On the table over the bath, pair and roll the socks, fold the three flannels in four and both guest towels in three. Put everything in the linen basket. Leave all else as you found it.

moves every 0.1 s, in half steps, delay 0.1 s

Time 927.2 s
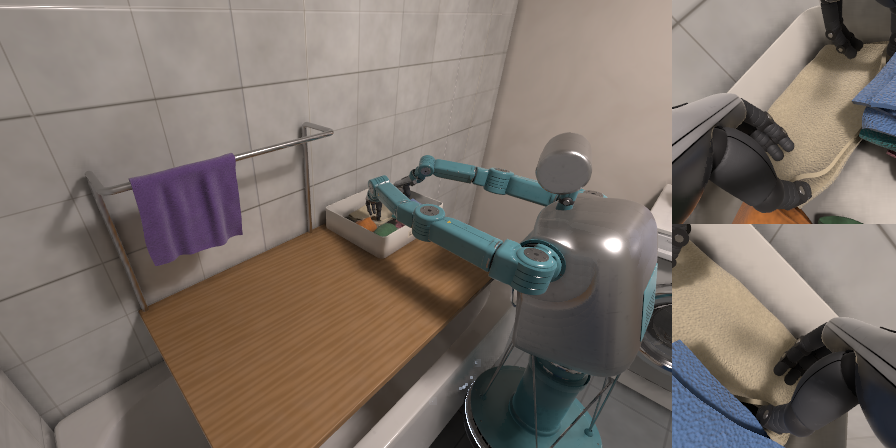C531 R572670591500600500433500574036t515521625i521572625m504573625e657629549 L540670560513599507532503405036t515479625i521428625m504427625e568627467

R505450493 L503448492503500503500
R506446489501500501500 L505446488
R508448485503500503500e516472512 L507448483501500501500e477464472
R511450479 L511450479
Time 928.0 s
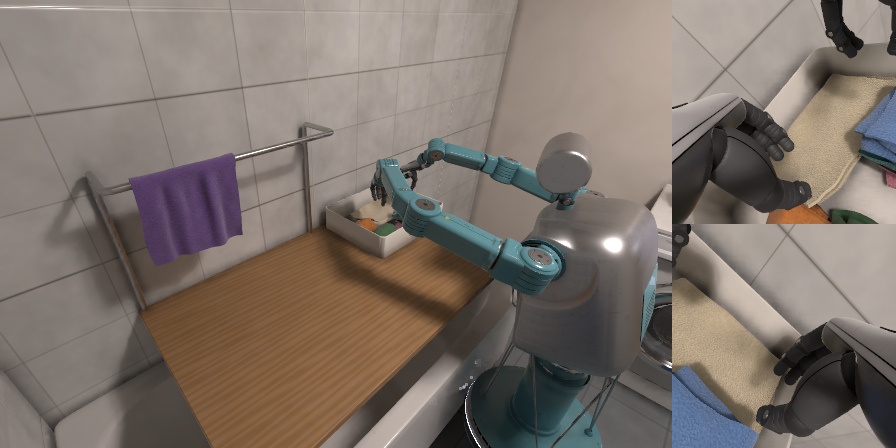C531 R576649583498600503433496574036t515521625i521573625m504573625e665619554 L544649552510599510532506406036t515479625i521428625m504427625e558614454

R523462466 L523462466
R525464465497500497500 L525464465497500497500
R526468463 L526468463
R526472463497500497500 L526470463497502497500
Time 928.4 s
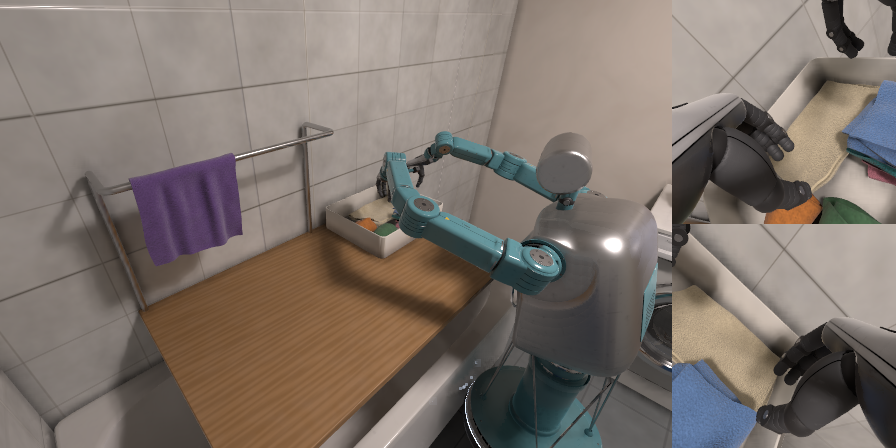C531 R582641575499600502433498574036t515521625i521573625m504573625e669616556 L549641544511599509533505406036t515479625i521428625m504427625e555610446

R525476465e519482507 L525476465e491478465
R523480469 L523480469
R520486477 L518488476499500499500
R512492484497500500500 L512494484
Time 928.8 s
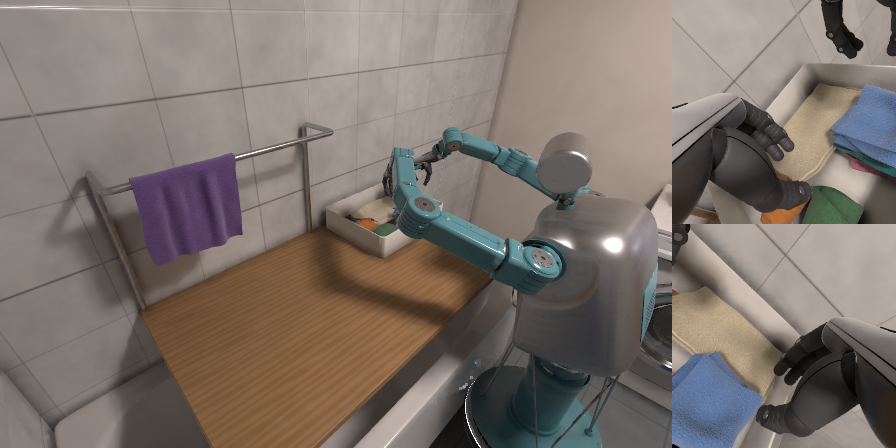C531 R587637569500600501433499574036t515521625i521573625m504573625e672613558 L554637537512599508532504405036t515479625i521428625m504427625e553606439

R506498492 L505496493
R502500496499500499500
R500500500
L500500500
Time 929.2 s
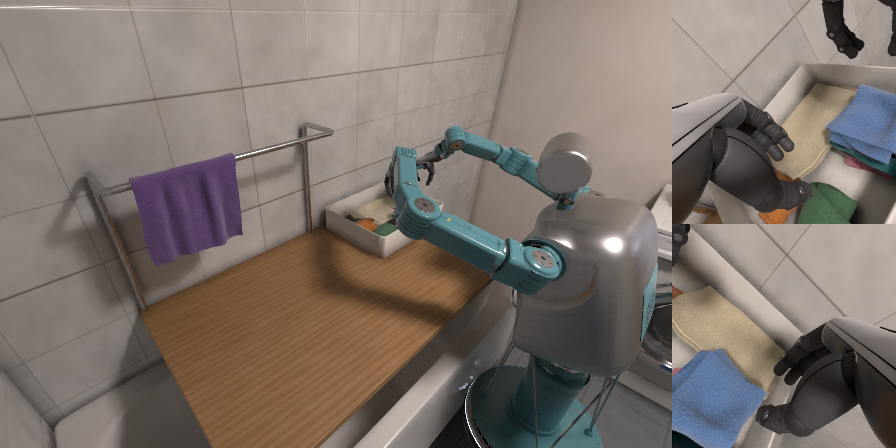C531 R587636567500600500433500574036t515521625i521573625m504573625e673613558 L555636536513599508532503405036t515479625i521428625m504427625e552606439

hold
R500492500e497500497 L501492499e501504504
R500478497e493498493 L501478499e503506506
R502466496e494492487 L503466497e507500507
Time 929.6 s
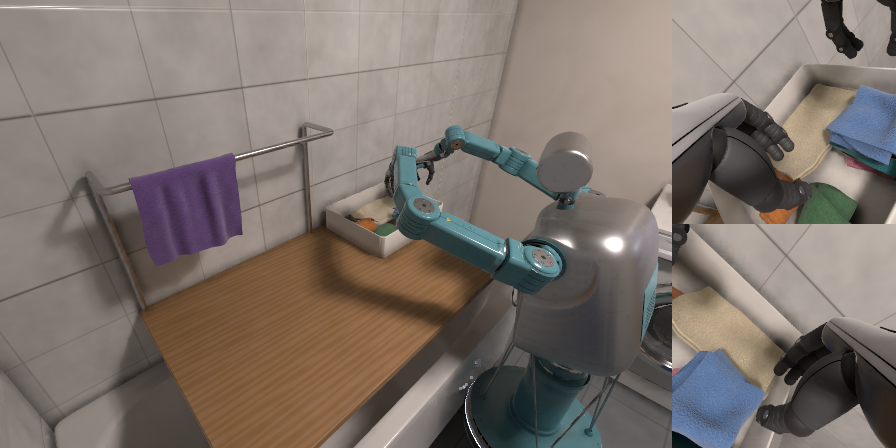C531 R587634567500600500433500574036t515521625i521573625m504573625e672613557 L555634536513599508532504405036t515479625i521428625m504427625e553607439

R501456499501500501500e492482483 L503456497e511490509
R501446499e491472478 L501446499e516482512
R501450499e494468478 L500450500e518478511
R500458500e495466480 L500458500e517474507
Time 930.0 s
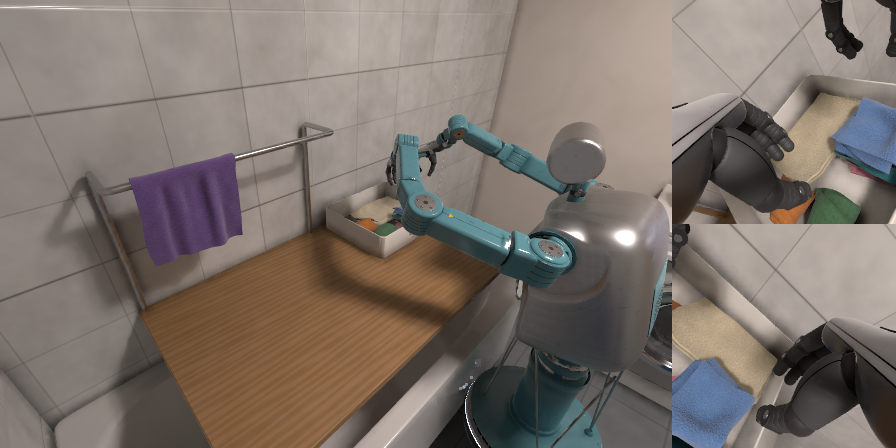C531 R588623567499600500433499574036t515521625i521573625m504573625e670607553 L556623536513599508532504405036t515479625i521428625m504427625e556603441

R501460501e497468481 L500462500500500503500e515474505
R500462500e497468481 L500462500e515474505
R500464500e497468481 L500464500e517472504
R500460500e497462479 L500460500e518468505
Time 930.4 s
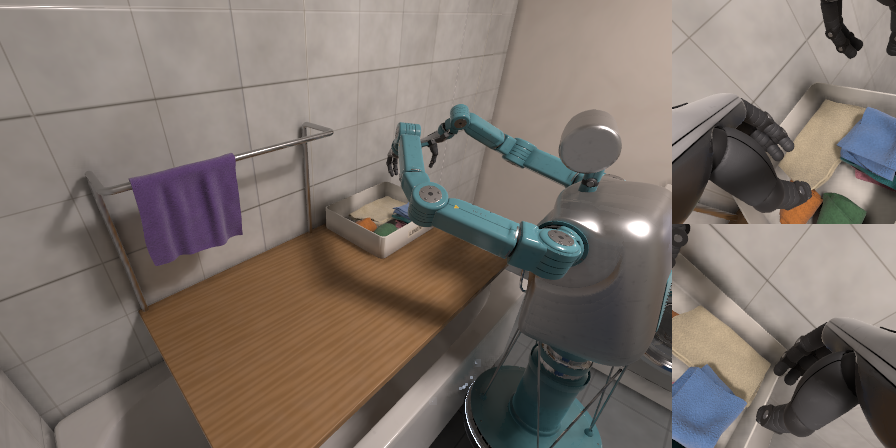C531 R588615567499600500433499574036t515521625i521573625m504573625e670600549 L555615536512599508532504405036t515479625i521428625m504427625e559597442

R500456500e497458479 L500456500e519464507
R500458500e497460479 L500456500e519464507
R499458501e497460479 L499458501e519464507
R499460501e495460480 L499462501e519464507
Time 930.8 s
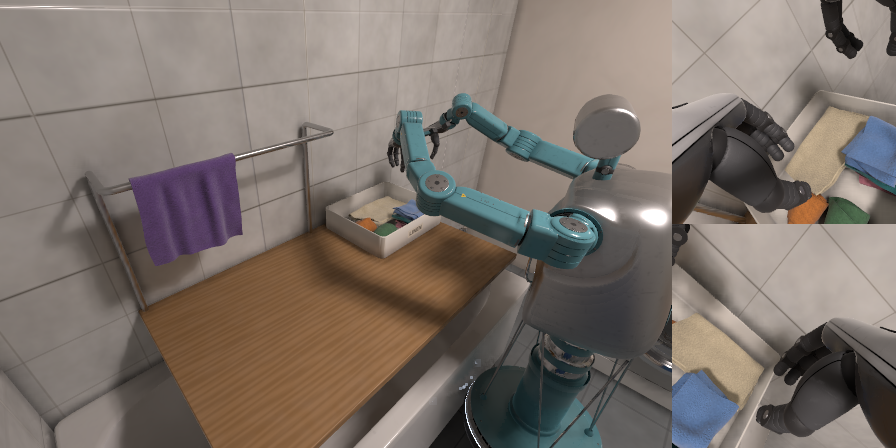C531 R588605567499600500433499574036t515521625i521573625m504573625e669591544 L555605536512599508532504405036t515479625i521428625m504427625e564589444

R499460501e494460478 L499460501e521464508
R499458501e493458477 L499456501e522464510
R500458500e493458477 L500458500499500499500e523464511
R500466500e494462478 L500466503e521466508
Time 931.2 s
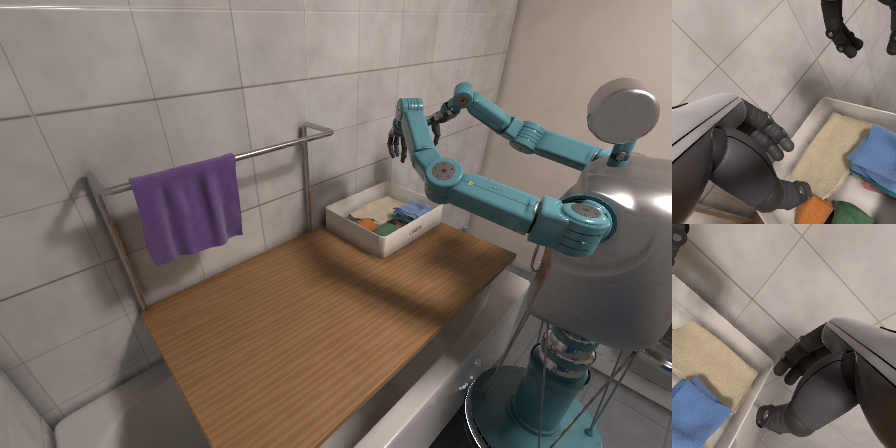C531 R588596567499600500433500574036t515521625i521573625m504573625e668582539 L555596536513599508532503405036t515479625i521428625m504427625e569581446

R499476501500500500500e494472481 L500478503e517476507
R497490503e492488485 L499488501e509494508
Re493500493 L496498501e505504506
L499502501
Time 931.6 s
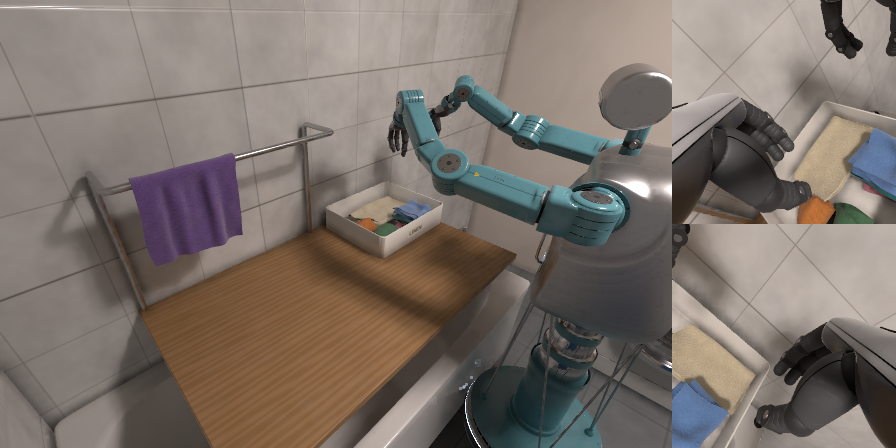C531 R587594567500600500433500574036t515521625i521573625m504573625e667579536 L555594536513599507532503405036t515479625i521428625m504427625e571579447

R500496500500500500500
R501496499
hold
B500502500
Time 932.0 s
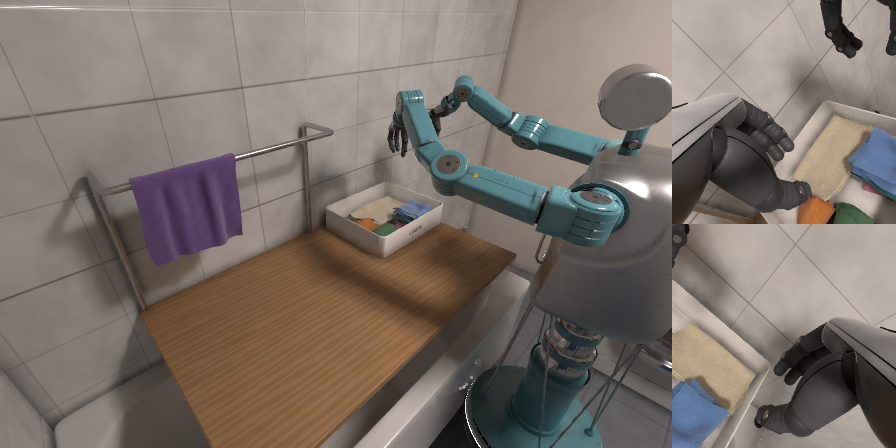C531 R587593567500600500433500574036t515521625i521573625m504573625e667579536 L555593536513599507532503405036t515479625i521428625m504427625e571579447

B500506500
B500513501
B500521502
B500528502
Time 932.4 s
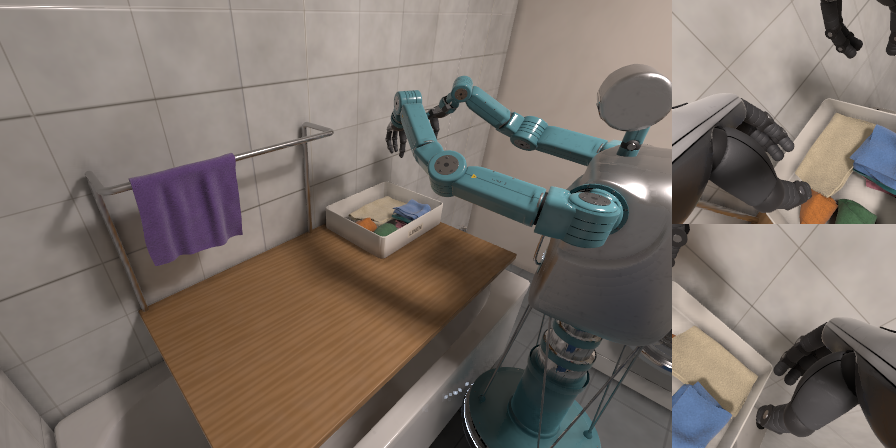C531 R583593564500600500433500574036t515521625i521573625m504573625e663579533 L551593532513599507532503405036t515479625i521428625m504427625e567579443

B500534502
B500539502
B499545502
B499550503
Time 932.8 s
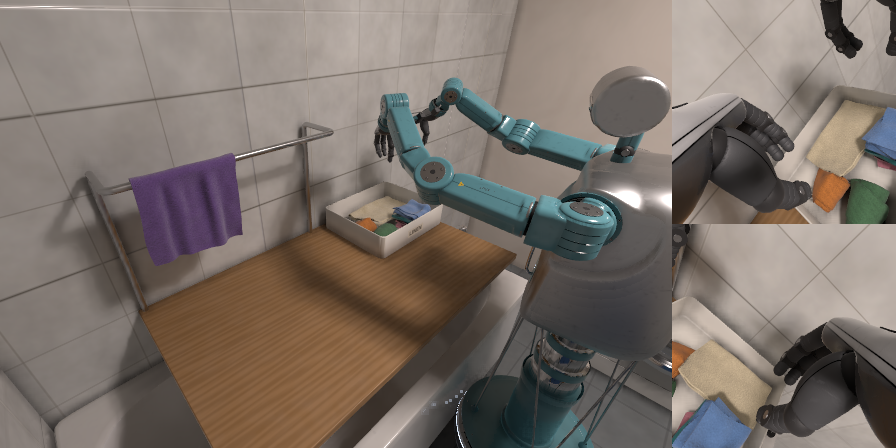C531 R570593551500600500432500573036t515521625i521573625m504573625e649579521 L538593520513599507533503406036t515479625i521428625m504427625e555579431

B500555504
B500559504
B499563503
B499566504
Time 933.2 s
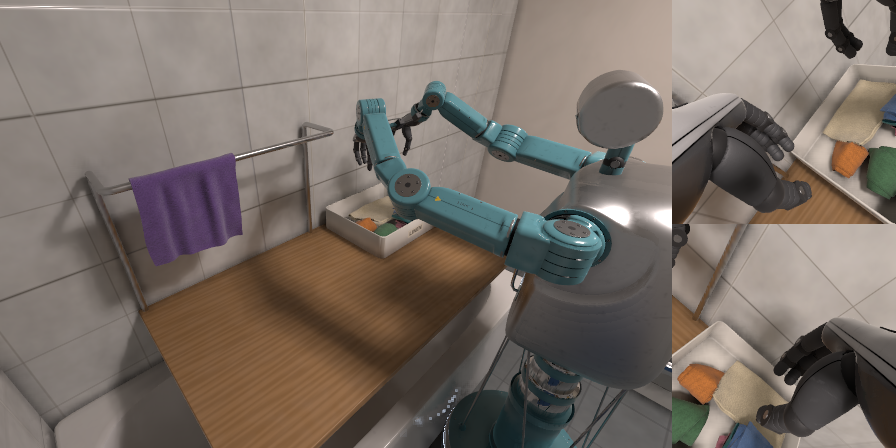C531 R549593532500600500431500573036t515521625i521573625m504573625e629579503 L518594500513599507534503406036t515479625i521428625m504427625e536579411

B500568504
B500570504
B499571504
B499571505
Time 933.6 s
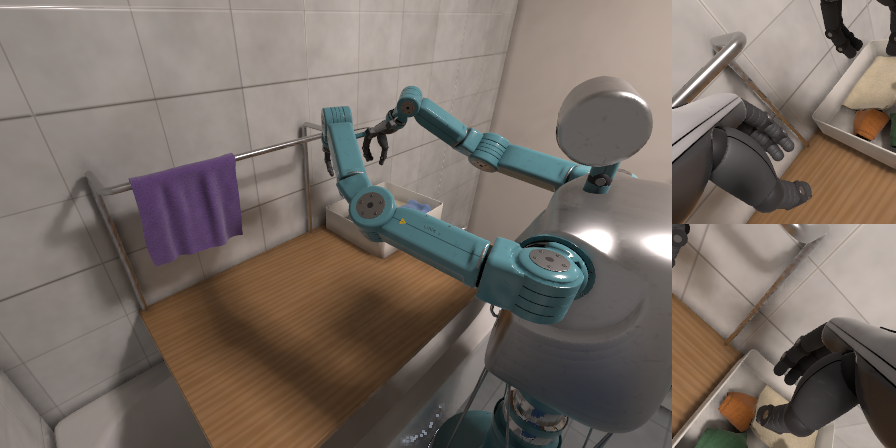C531 R525593509500600500430500572036t515521625i521573625m504573625e606579480 L494594477512599508535503406036t515479625i521428625m504427625e513579388

B499570505
B500569504
B500567504
B500564504
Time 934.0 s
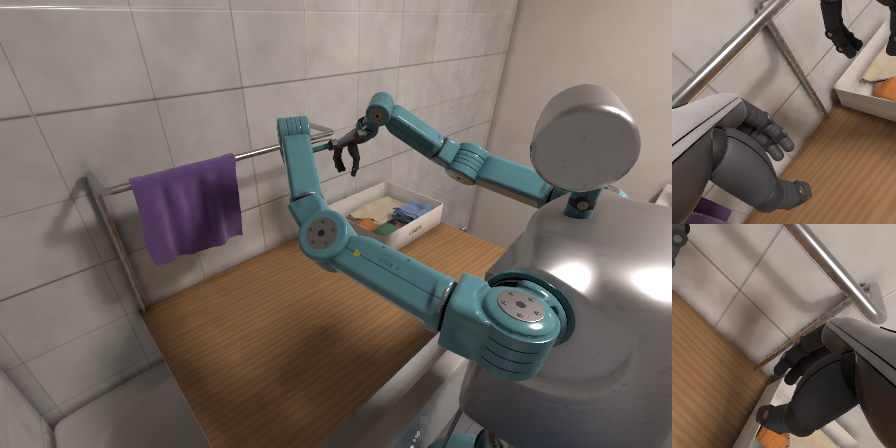C531 R501593486500600500429500571036t515521625i521573625m504573625e582579458 L471593453512599508536503407036t515479625i521428625m504427625e491579365

B499561504
B499558503
B500554503
B500548503
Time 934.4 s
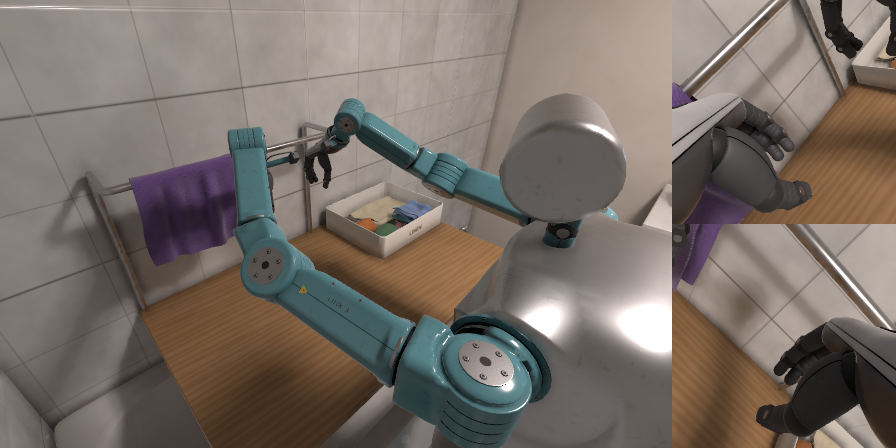C531 R482593465500600500429500570036t515521625i521573625m504573625e563579439 L451593432512599508537503407036t515479625i521428625m504427625e473579345

B500543503
B500537502
B500531502
B499525501
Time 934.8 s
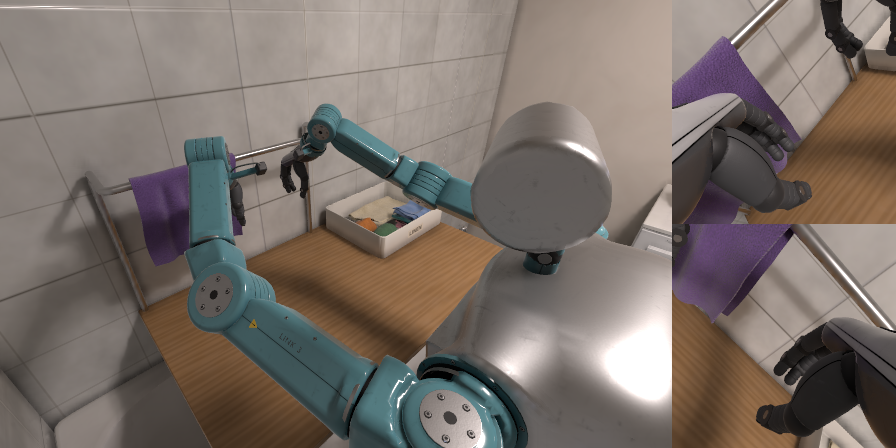C531 R469593452500600500428500569036t515521625i521573625m504573625e551579427 L439593419512599508538503408036t515479625i521428625m504427625e461579332

B500518501
B500511501
hold
hold
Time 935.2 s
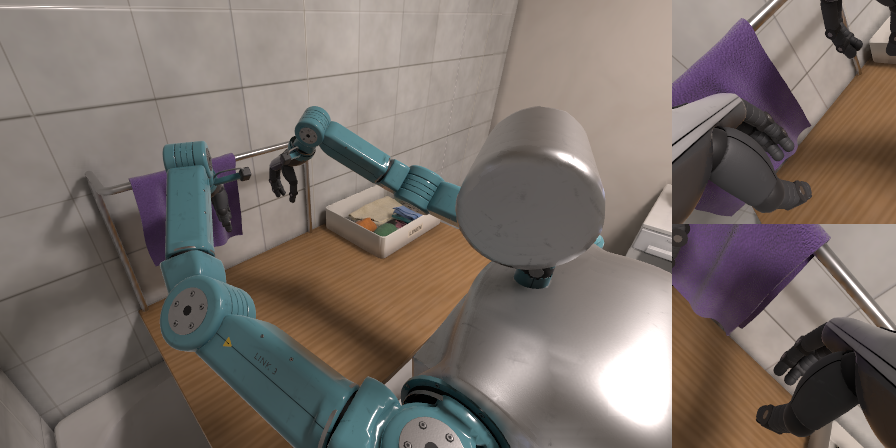C531 R465593448500600500428500569036t515521625i521573625m504573625e547579423 L435593415512599508538503408036t515479625i521428625m504427625e457579327

hold
hold
hold
R501506501497502505500t500502500 L493504493506496495500t500499500
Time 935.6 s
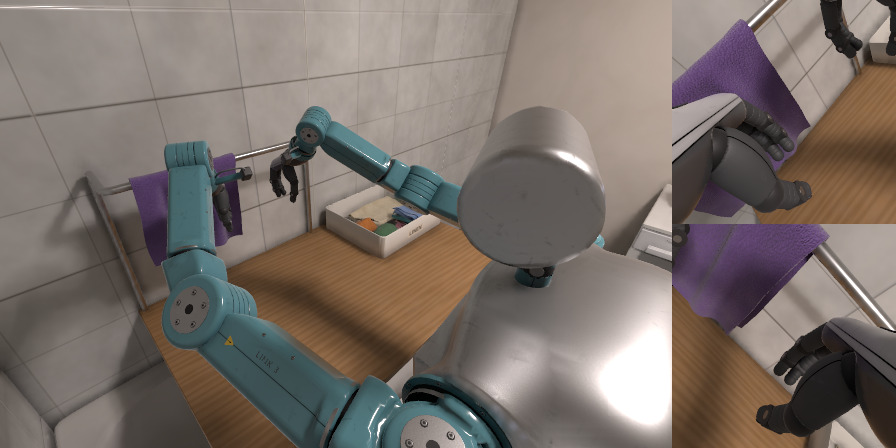C531 R465593449500600500428500569036t515521625i521573625m504573625e547579423 L435593415512599508538503408036t515479625i521428625m504427625e457579328

R504510504494506514500t500501500i500499500m500499500 L487510485510492491500i500501500m500501500
R505518506487508522500 L477516475515490484500
R504522504486510526500 L473520470520488480500
R505524506483512529500 L469522469523486477500
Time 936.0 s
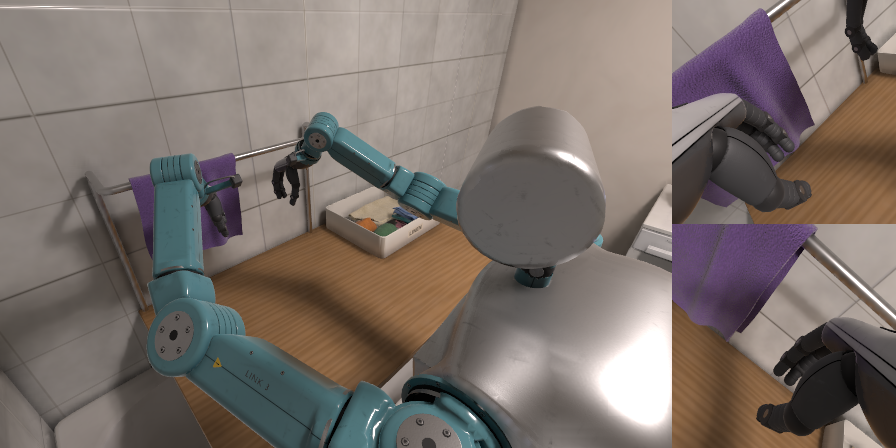C531 R466597449485599493432495573035t515522625i521572625m504572625e552588428 L431596411522596520545508411035t515478625i521428625m504428625e452587320

R505524506483512532500 L468524467524484476500
R504526507483512532500 L468524467524484476500
R503528506483512532500 L468524467524484476500
R503526506483512532500 L469524469524484476500
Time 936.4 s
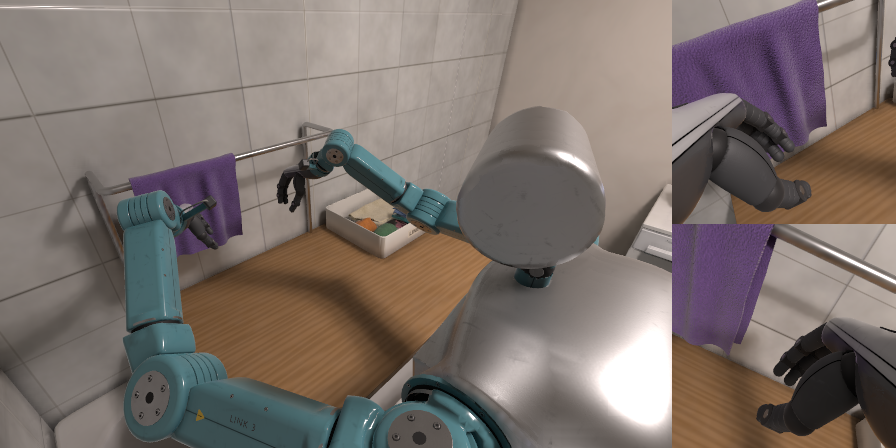C531 R465602450461591483441490580034t515522625i521572625m504572625e559601432 L425601405534585540558514420034t515478625i521428625m504428625e448598308

R501526504483512532500 L469526469524484476500
R500528506483512532500 L471526470524484476500
R500530506483512532500 L470526473524484476500
R497528505483512532500 L469526474523484477500
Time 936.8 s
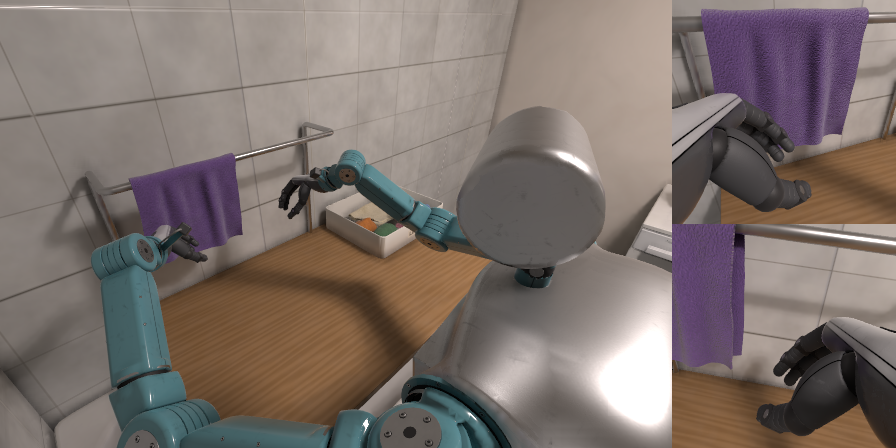C531 R465607451440576477451488586034t515522625i521572625m504572625e566615431 L419606399542570558570516430034t515478625i521428625m504428625e449609298

R497528505483512532500 L469528474523484477500
R493530504483512532500 L469528477524484476500
R491530502483512532500 L467528478524484476500
R490530504483512532500 L464530481525484477500e514534477
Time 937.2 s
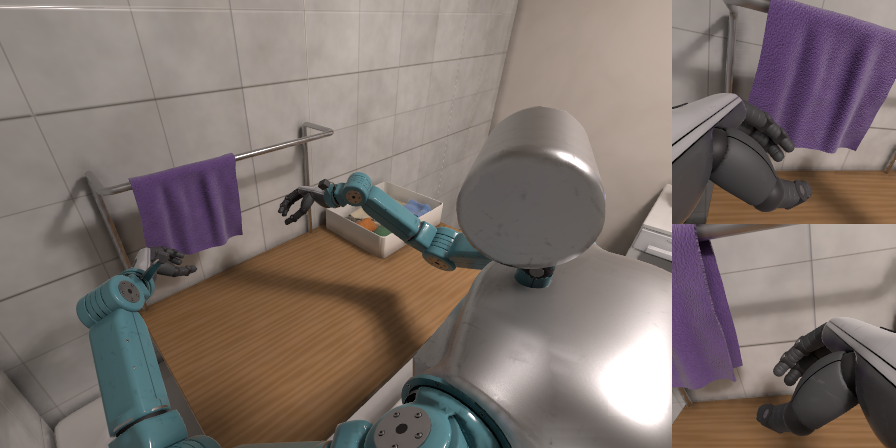C531 R463612452422557475462489592034t515522625i521572625m504572625e570627426 L412611395545550574580514442034t515478625i521428625m504428625e451618292

R488530505483512532500 L466530483525484477500e515532484
R486530505483512532500 L465528485523484477500e517534492
R483528505485512532500e505536469 L465528488523484477500e520534501
R481528506485512532500e506524476 L465528491524484476500
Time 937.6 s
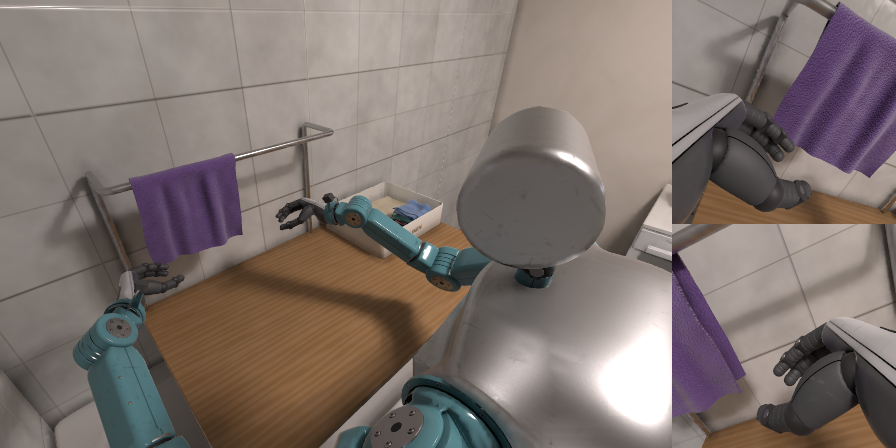C531 R459617453409534476472493596034t515522625i521572625m504572625e572636419 L404616392542529586588509454034t515478625i521428625m504428625e455625290

R477524504483512532500e496518474 L465528494524484476500
R470524503483512529500e477518462 L459530499521484479500
R460524503486510526500 L450530504520486480500
R450522504489510523500 L446526511518488484500
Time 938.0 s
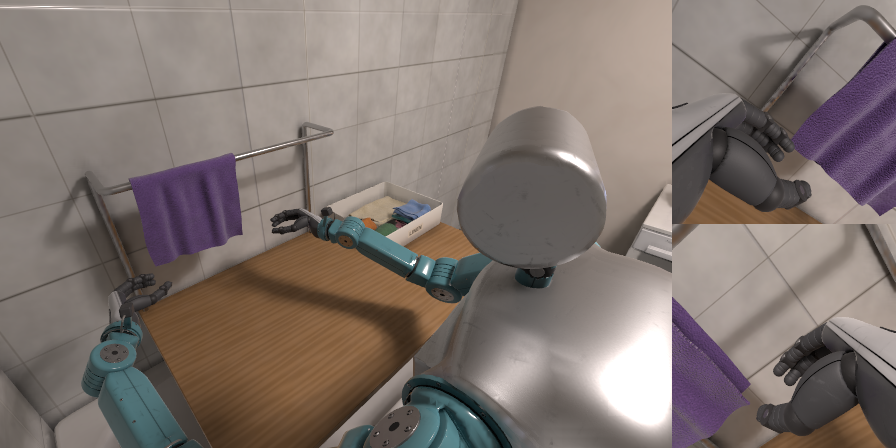C531 R453622454402510481481499598034t515522625i521572625m504572625e567640411 L395621392535507593594500465034t515478625i521428625m504428625e458629296

R446518503489510521500 L448524517515488487500
R449512500491508516500e443478463 L454518517512490487500
R453510499492506512500e450472475 L459516518509492489500
R465506499495504510500 L467512514506494492500
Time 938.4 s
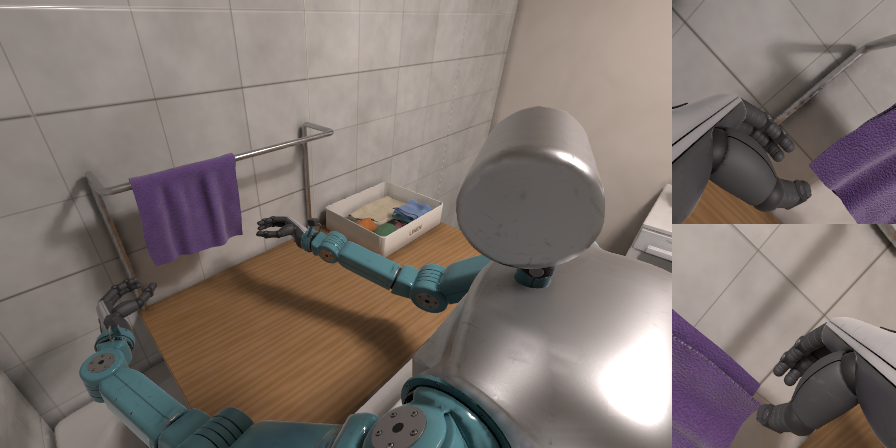C531 R442624455401496486486504599034t515522625i521572625m504572625e555636404 L384625395529495596596495471034t515478625i521428625m504428625e457621309

R476506500495504507500 L481510512503496495500
R489502499 L493504507e487450522
L498502504500498500500e494474511
R500500500500500500500
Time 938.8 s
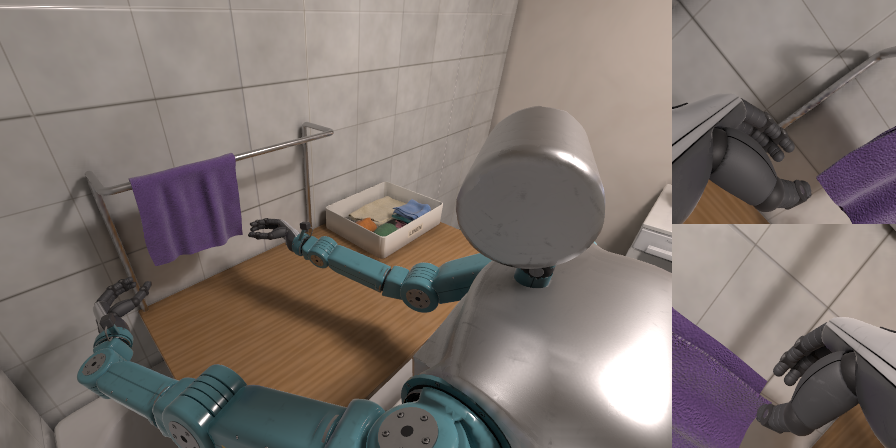C531 R438625455401493488488505599034t515522625i521572625m504572625e551633401 L382626397527492596596493473034t515478625i521428625m504428625e454610314

L500502500
hold
hold
hold
hold
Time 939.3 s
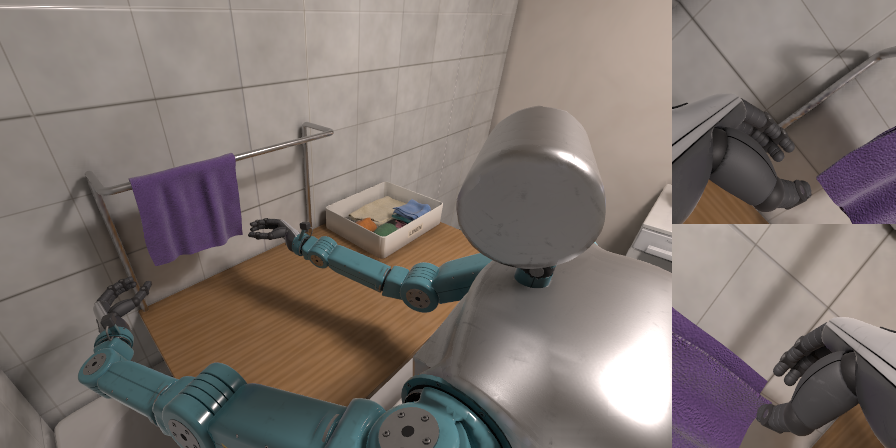C531 R438625455401493488487505599034t515522625i521572625m504572625e551633401 L382626397527492596596493473034t515478625i521428625m504428625e455611314

hold
R501500501
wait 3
R494500500
R487500498
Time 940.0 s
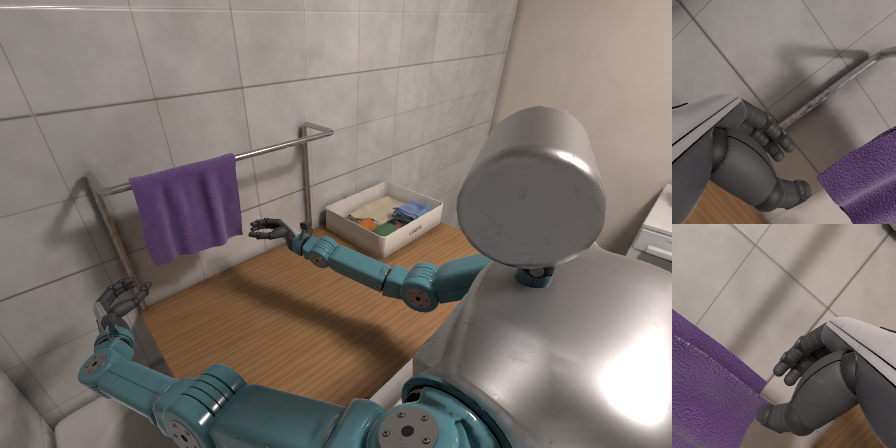C531 R438625455401493488487505599034t515522625i521572625m504572625e551633401 L382626397527492596596493473034t515478625i521428625m504428625e455612314

R482498495
R478496493
R475496490
R475498487
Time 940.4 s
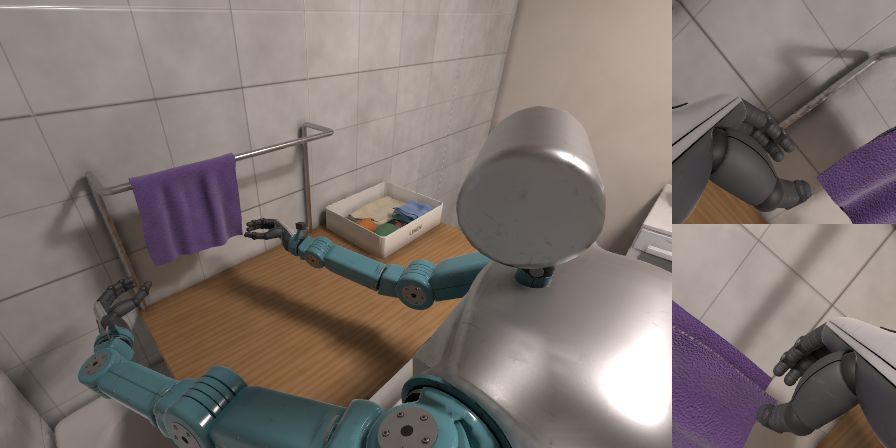C531 R434624454401493488487505599034t515522625i521572625m504572625e546628399 L382626397527492596596493473034t515478625i521428625m504428625e455612314

R477500486
R477500483
R480502483
R481502485
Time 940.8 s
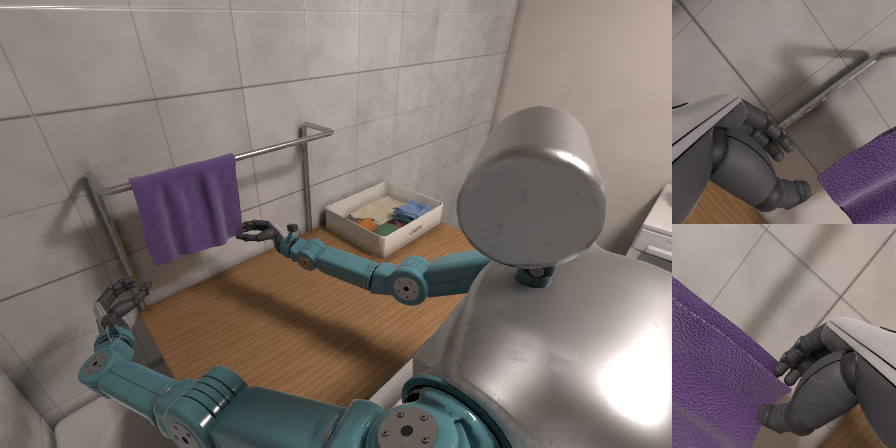C531 R429624450401493488487505599034t515522625i521572625m504572625e541623397 L382626397527492596596493473034t515478625i521428625m504428625e455612314

R488502489
R493500493
R496500496
hold
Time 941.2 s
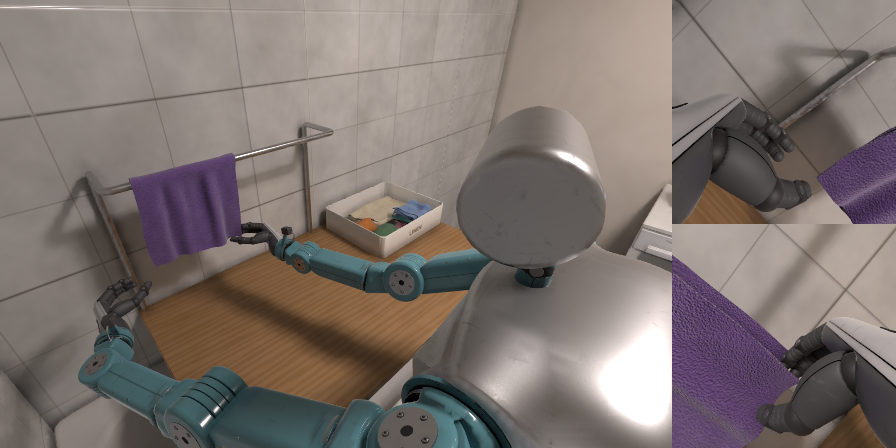C531 R427625448401493488487505599034t515522625i521572625m504572625e539620395 L382626397527492596596493473034t515478625i521428625m504428625e455612314

hold
hold
hold
hold
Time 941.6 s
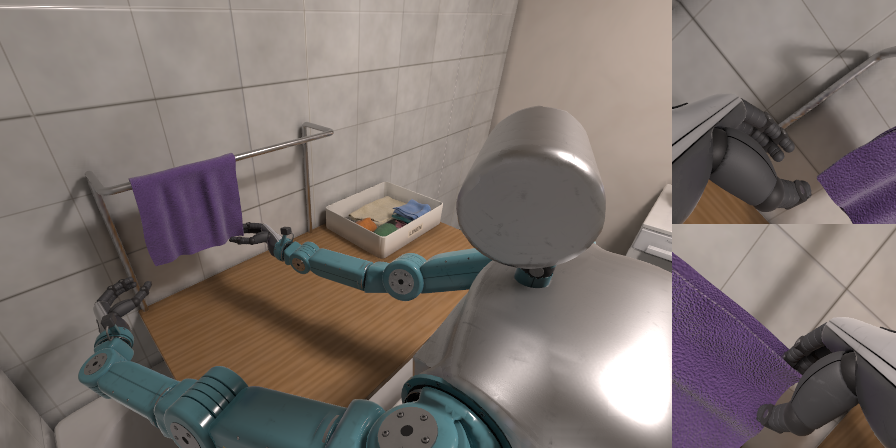C531 R427624448401493488487505599034t515522625i521572625m504572625e539620395 L382626397527492596596493473034t515478625i521428625m504428625e455612314

hold
hold
hold
hold
R500500503t500501500i500499500m500499500
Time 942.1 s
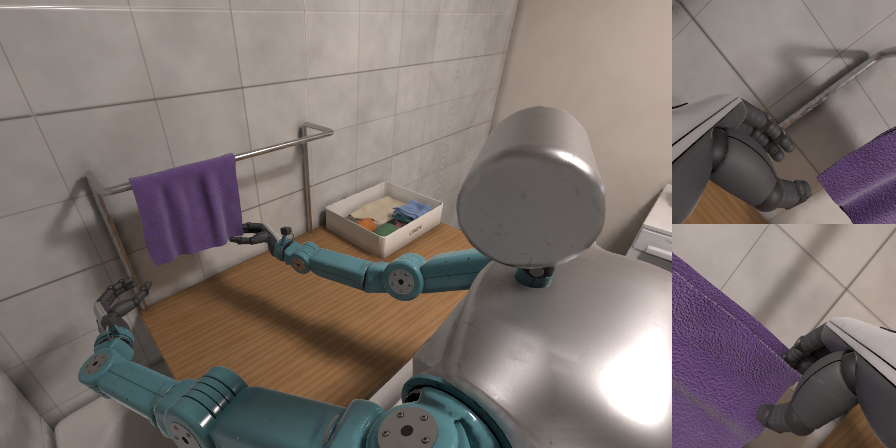C531 R427624448401493488487505599034t515522625i521572625m504572625e539620396 L382626397527492596596493473034t515478625i521428625m504428625e455612314

Rt500505500i500495500m500495500
R500500506
R500502506t500505500i500495500m500495500
Rt500505500i500495500m500495500
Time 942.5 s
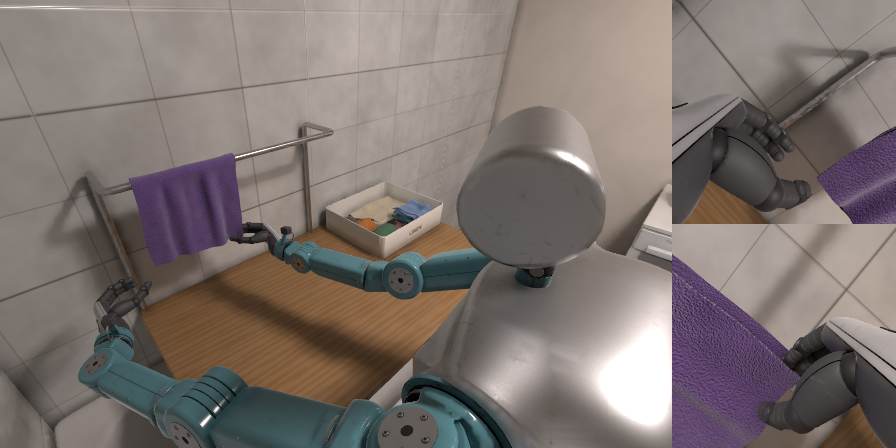C531 R427625449401493488487505599026t515526625i521567625m504567625e539619397 L382626397527492596596493473034t515478625i521428625m504428625e455612314

R498500504t500505500i500495500m500495500
R498500504t500504500i500495500m500495500
R500500506t500505500i500495500m500495500
R500502506t500505500i500495500m500495500
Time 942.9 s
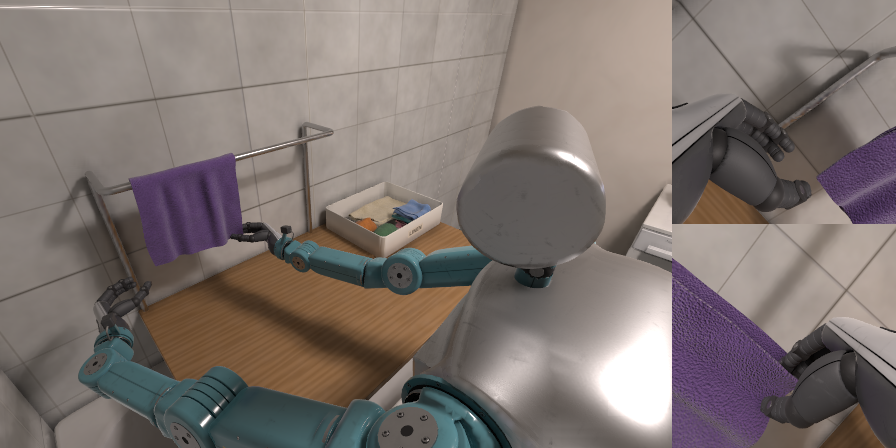C531 R426625450401493488487505599014t516532625i521561625m504561625e538617398 L382626397527492596596493473034t515478625i521428625m504428625e455612314

R500500506t500505500i500495500m500495500
R498500504t500505500i500494500m500494500
R500500506t499505500i500494500m500494500
Rt499505500i500494500m500494500
